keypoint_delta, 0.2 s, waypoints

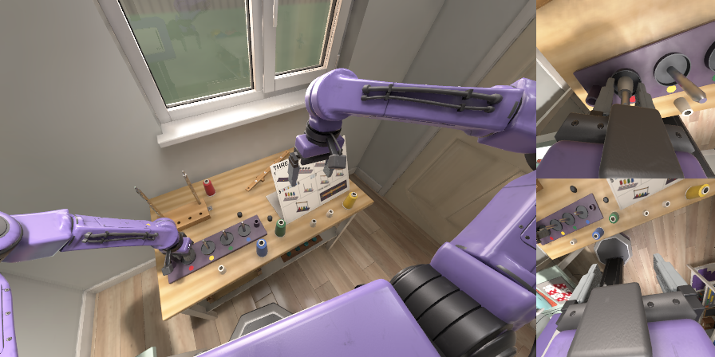R 113 354 317, 0 100 0, 95 0 31, 94. L -325 735 234, 0 100 0, 100 0 -3, 40. Base. Camera 783, 0 76 65, 100 0 0

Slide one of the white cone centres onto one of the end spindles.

R500500500 L500500500504500500495500500 B500500500
